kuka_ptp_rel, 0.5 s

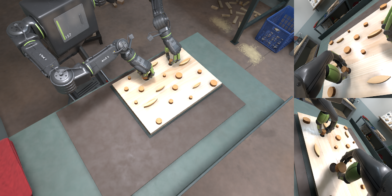R joints 84 6 -91 96 48 -72 68, 470 126 86, 3 1 -100, 89 46 3, 32, tips 15 24 124, 23 71 125, 6 71 125, -10 43 56, -22 41 51. L joints 69 69 -75 113 52 -60 51, 505 313 71, 3 0 -100, -100 0 -3, 15, tips 15 -32 124, 24 -62 125, 6 -63 124, -10 -43 56, -22 -42 50. Torso joints 383. Base. Camera 921 -352 937, -34 38 -86, 74 67 0

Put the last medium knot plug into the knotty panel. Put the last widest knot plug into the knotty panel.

R: PTP_REL {A1 -1.83, A2 -2.03, A3 -1.17, A4 -2.34, A5 -1.65, A6 2.19, A7 -1.37}
R: GRIP(16.7)
L: PTP_REL {A1 -0.12, A2 0.09, A3 -0.04, A4 0.04, A5 -0.09, A6 0.14, A7 0.05}
L: GRIP(0.6)
L: SET_thumb({thumb_x -0.9, thumb_y 3.3, thumb_z 2.0})
L: SET_index({index_x 0.6, index_y -2.6, index_z 0.5})
L: SET_middle({middle_x 0.0, middle_y -2.7, middle_z 1.1})
